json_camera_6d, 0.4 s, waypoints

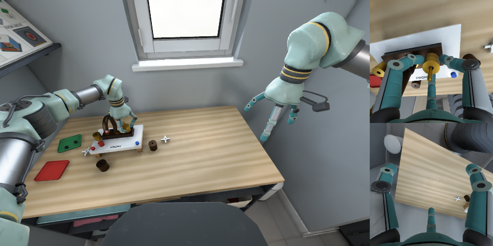R 277 -7 452, 0 73 69, -100 1 -1, 142, tips 0 -82 147, 71 41 147, -71 41 147. L -316 20 720, -5 73 68, 88 -29 37, 37, tips 0 27 145, 21 -14 146, -24 -12 146. Base. Camera 628, 0 -72 -69
{"right": {"position": [0.277, -0.007, 0.452], "rotation": [0.011, 0.688, -0.725, -1.000, 0.007, -0.009], "gripper": 0.142, "thumb": [0.000, -0.082, 0.147], "index": [0.071, 0.041, 0.147], "middle": [-0.071, 0.041, 0.147]}, "left": {"position": [-0.316, 0.020, 0.720], "rotation": [-0.464, -0.621, 0.632, 0.885, -0.288, 0.366], "gripper": 0.037, "thumb": [0.000, 0.027, 0.145], "index": [0.021, -0.014, 0.146], "middle": [-0.024, -0.012, 0.146]}, "base": [0.000, 0.000, 0.000]}

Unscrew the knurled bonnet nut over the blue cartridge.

{"right": {"position": [0.277, -0.007, 0.453], "rotation": [0.011, 0.688, -0.726, -1.000, 0.008, -0.008], "gripper": 0.142, "thumb": [0.000, -0.082, 0.147], "index": [0.071, 0.041, 0.147], "middle": [-0.071, 0.041, 0.147]}, "left": {"position": [-0.316, 0.020, 0.721], "rotation": [-0.017, -0.685, 0.728, 0.999, 0.021, 0.042], "gripper": 0.040, "thumb": [0.000, 0.028, 0.146], "index": [0.024, -0.015, 0.146], "middle": [-0.025, -0.014, 0.146]}, "base": [0.000, 0.000, 0.000]}
